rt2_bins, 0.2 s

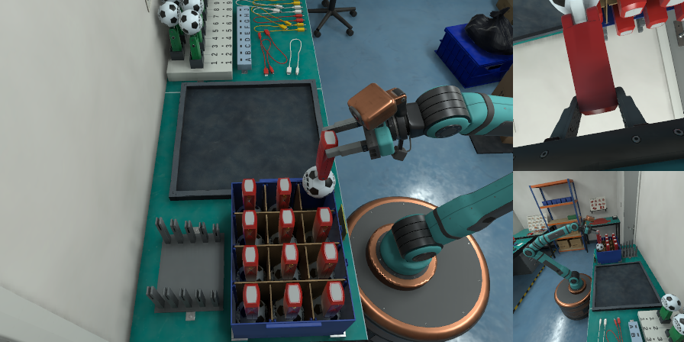R 459 47 384, 92 6 -38, -7 100 -1, 48. Base. Camera 596 547 1014, 2 -55 -83, -100 -4 0

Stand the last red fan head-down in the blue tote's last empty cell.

0 127 129 128 128 128 128 165 128 128 128
